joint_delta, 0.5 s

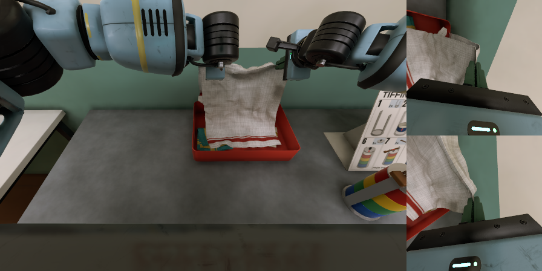R joints 125 48 -100 105 -127 62 -22, 647 -245 306, 78 0 -63, 63 1 78, 3. L joints 127 6 -102 84 -126 74 -3, 641 -28 311, 79 1 -62, 62 0 79, 2. Torso joints 453. Base. Head 0 52. Camera 161 0 561, 62 0 -79, 0 -100 0

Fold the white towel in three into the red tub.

R466460478417502450483503 L453477485415494448462498 T501 B500500500
